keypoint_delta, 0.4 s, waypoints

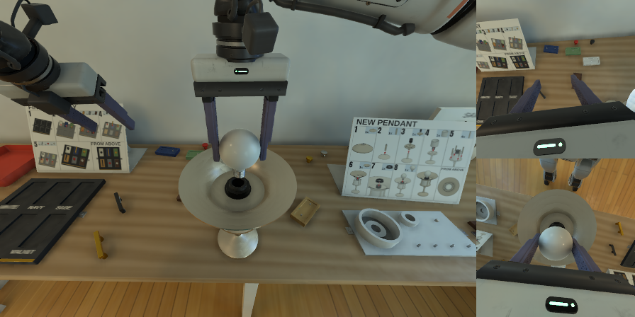R 3 203 269, 0 100 0, -100 0 -4, 78. L -311 199 377, -6 82 57, 100 0 10, 79. Base. Head 0 39. Camera 541, 0 63 78, 100 0 0

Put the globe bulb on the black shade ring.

R497519497494499508505499492 L500500500 B500500500
